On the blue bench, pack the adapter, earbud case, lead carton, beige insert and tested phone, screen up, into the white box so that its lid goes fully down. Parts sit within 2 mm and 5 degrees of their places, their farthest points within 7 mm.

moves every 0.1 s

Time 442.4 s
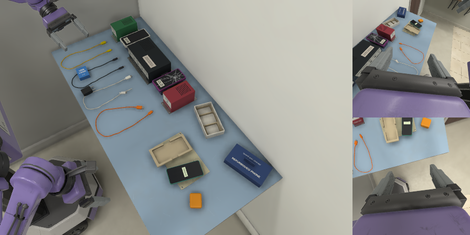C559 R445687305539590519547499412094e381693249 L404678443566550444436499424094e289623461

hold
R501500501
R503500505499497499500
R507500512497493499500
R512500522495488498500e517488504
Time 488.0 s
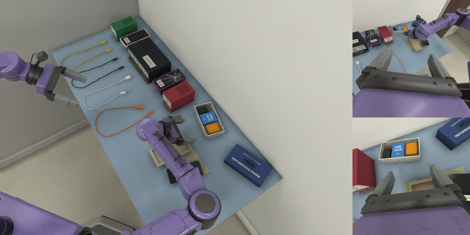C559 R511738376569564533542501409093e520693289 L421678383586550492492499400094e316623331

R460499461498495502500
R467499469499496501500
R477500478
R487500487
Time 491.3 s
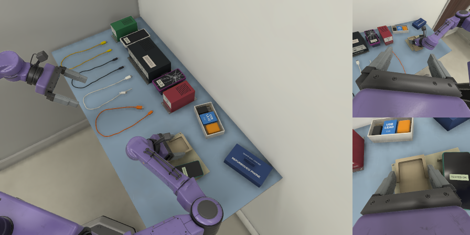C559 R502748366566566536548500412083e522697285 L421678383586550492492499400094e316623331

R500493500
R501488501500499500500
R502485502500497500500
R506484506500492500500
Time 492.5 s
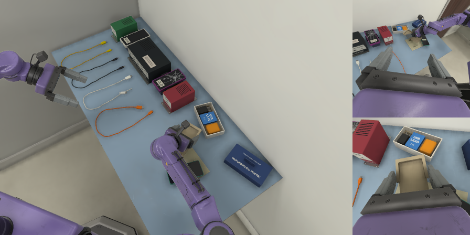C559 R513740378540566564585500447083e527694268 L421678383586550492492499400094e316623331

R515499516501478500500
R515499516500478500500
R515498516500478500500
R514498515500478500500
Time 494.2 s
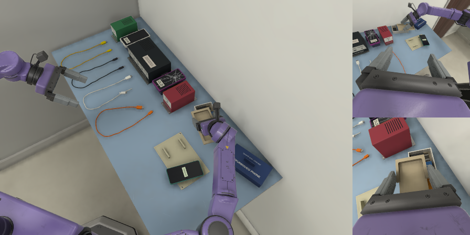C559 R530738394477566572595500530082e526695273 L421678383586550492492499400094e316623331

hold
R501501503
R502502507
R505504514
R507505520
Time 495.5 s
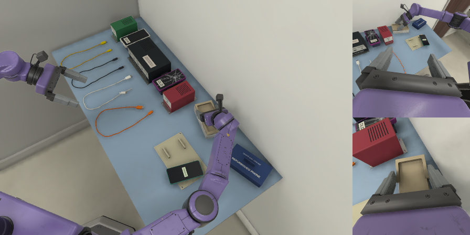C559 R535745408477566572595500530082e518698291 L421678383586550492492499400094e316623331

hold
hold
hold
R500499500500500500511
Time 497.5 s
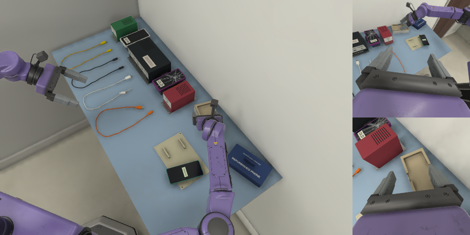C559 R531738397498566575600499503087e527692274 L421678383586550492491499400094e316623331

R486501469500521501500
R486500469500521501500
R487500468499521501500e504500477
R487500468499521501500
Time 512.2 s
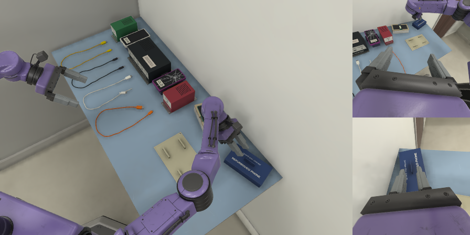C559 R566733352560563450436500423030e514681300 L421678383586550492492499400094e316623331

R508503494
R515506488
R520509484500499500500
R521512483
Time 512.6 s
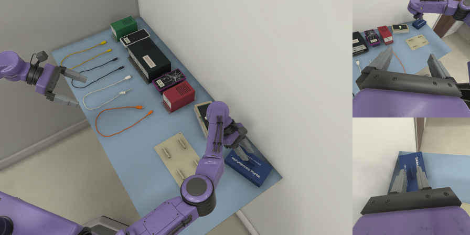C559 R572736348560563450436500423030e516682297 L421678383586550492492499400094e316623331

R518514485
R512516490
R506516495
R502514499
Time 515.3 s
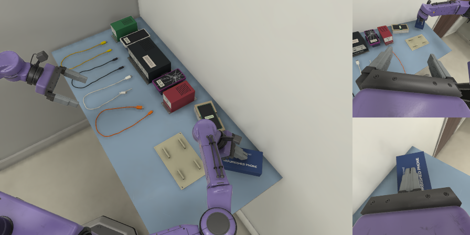C559 R566733347577563486482500402002e527680273 L421678383586550492492499400094e316623331

R483496507500478500500
R483496508500478500500
R483496509500478500500
R483496511500479500500
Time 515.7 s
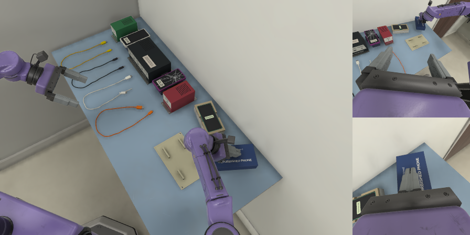C559 R560731350577563508511500401002e529680264 L421678383586550492492499400094e316623331

R483496512500479500500
R483496512500478500500
R482497513500478500500
R482497513500478500500
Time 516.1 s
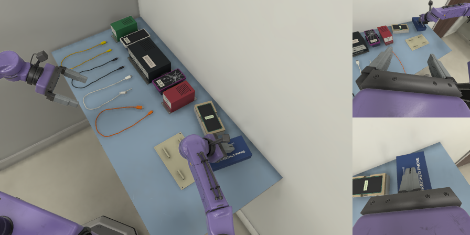C559 R553730355572563529538500407002e530681258 L421678383586550492492499400094e316623331

R483498514500478500500
R483497514500478501500
R483498514500478501500
R483497514500478500500
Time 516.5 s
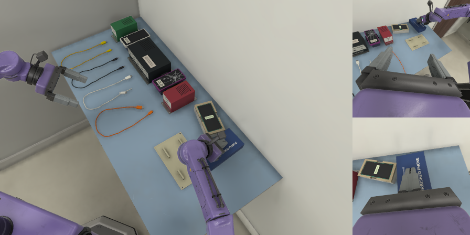C559 R547729360561563548562500422002e530681252 L421678383586550492492499400094e316623331

R483498515500478500500
R483498515500478500500
R483498516501477500500
R484498516501477500500
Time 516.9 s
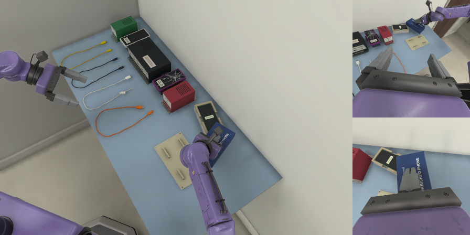C559 R540728366545563563582499443002e530681249 L421678383586550492492499400094e316623331

R485499516500478500500
R486499516500478500500
R485500517500478500500
R487501517500478501500
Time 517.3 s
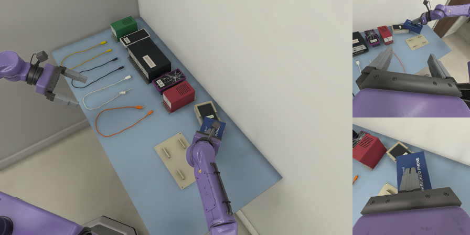C559 R535728372525563574595499468002e530681249 L421678383586550492492499400094e316623331

R487501517500478501500
R488501517500478500500
R489501517500478500500e501502514
R490501517500478500500
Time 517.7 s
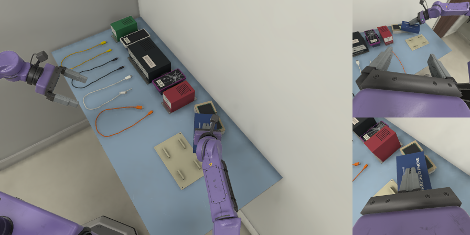C559 R530729379503563577600500496002e530681253 L421678383586550492492499400094e316623331

R491502517500478500500
R491501515501480500500
R492501513501482500500
R494500509501487500500
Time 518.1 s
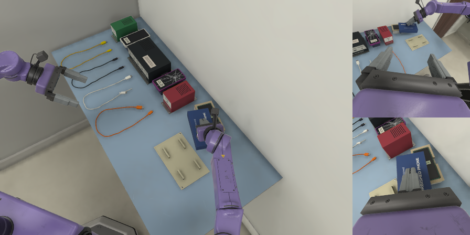C559 R527729385483563576598500522002e530682260 L421678383586550492492499400094e316623331

R496500506500491500500
R498500503
R499500501500498500500
hold
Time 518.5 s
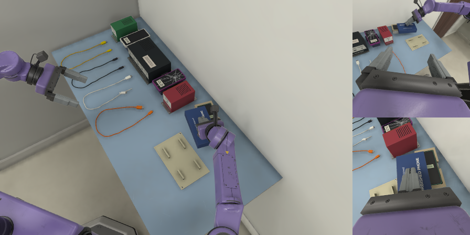C559 R526729386477563574595500530002e529683263 L421678383586550492492499400094e316623331

hold
hold
R502500503
R505500508
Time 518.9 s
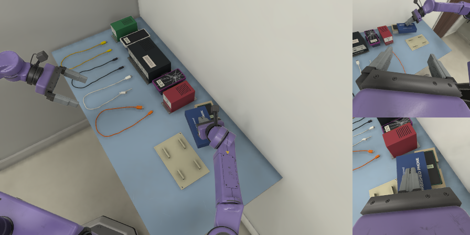C559 R527730387476563574595500530002e529683263 L421678383586550492492499400094e316623331

R510501517
R515501524
R518502529
R519502530
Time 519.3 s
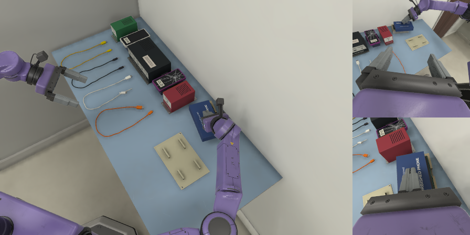C559 R532730396476563574595501531002e528684272 L421678383586550492492499400094e316623331

R516503526
R513505520
R508508512
R504509505
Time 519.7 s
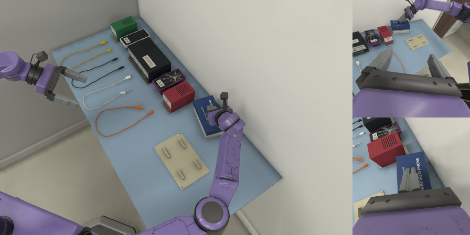C559 R537733403476563574595500530002e524686283 L421678383586550492492499400094e316623331

R501510501
R500510500
R500511500
R500512500
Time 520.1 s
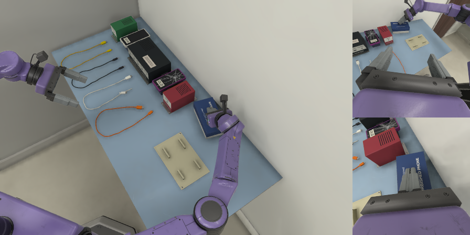C559 R537736403476563574595500530002e523688284 L421678383586550492492499400094e316623331

R500511500
R500512499
R500512499
R500512500
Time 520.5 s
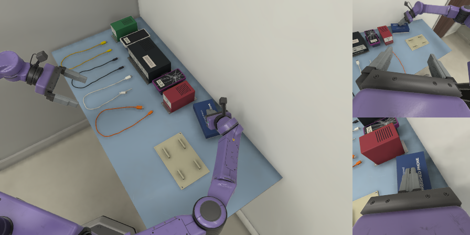C559 R537740403476562575595500530002e523690284 L420678383586550492492499400094e316623331

R500510500
hold
R501507500
hold
hold
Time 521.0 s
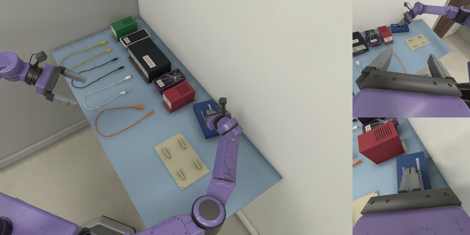C559 R537741403477563574595500530002e523690285 L420677382586550492492499400094e316623331

hold
R500508500
R500509500
R500510500
R500512500
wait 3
R501506500500500501522
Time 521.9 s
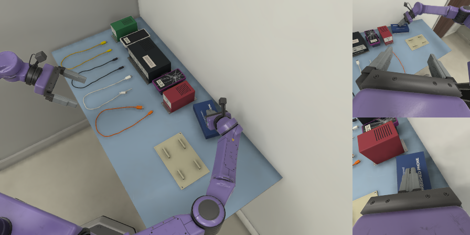C559 R537741403477563574595500530002e523691285 L420677382587550492492499400094e316623331

R501501499
R501499500
R500494500501500500500
R499493499
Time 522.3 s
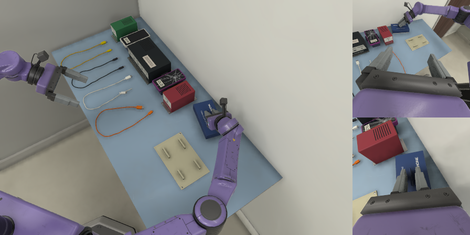C559 R537741403476563574595501530024e523690284 L421678383586550492492499400094e316623331

R499491500
R500486500
R500480499500500500526
R498474492
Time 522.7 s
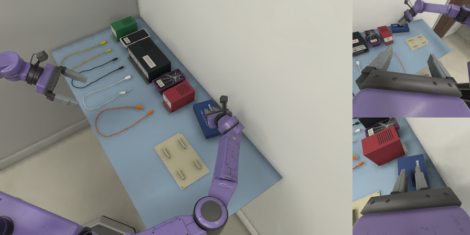C559 R537736403476563574595500530036e524688283 L421678383586550492492499400094e316623331

R494471483
R490471470
R487473460
R486477455
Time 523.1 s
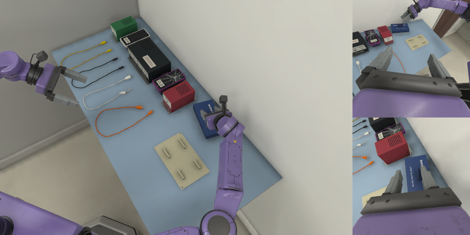C559 R534726393477563574595500530050e528683271 L421678383586550492492499400094e316623331

R486481456
R489486466
R493491478
R496496490
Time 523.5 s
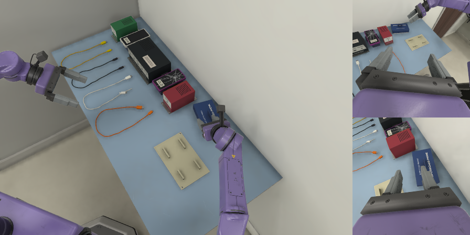C559 R530720380477562575595500530050e530681256 L421678382586550492492499400094e316623331

hold
hold
hold
hold
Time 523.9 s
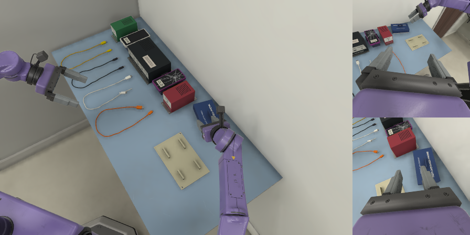C559 R529720379476563574595500530050e530681255 L421678383586550492492499400094e316623331

hold
hold
hold
hold
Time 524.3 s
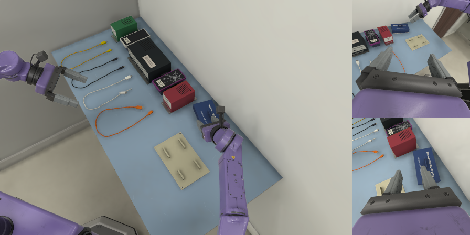C559 R529720379476563574595500530050e530681256 L421678383586550492492499400094e316623331

hold
hold
hold
hold
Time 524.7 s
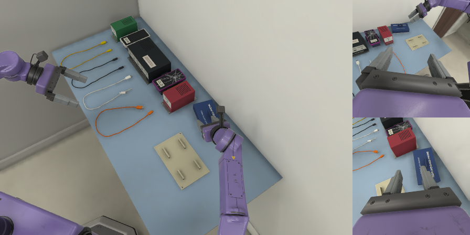C559 R529720379476563574595500530050e530681256 L421678383586550492492499400094e316623331

done
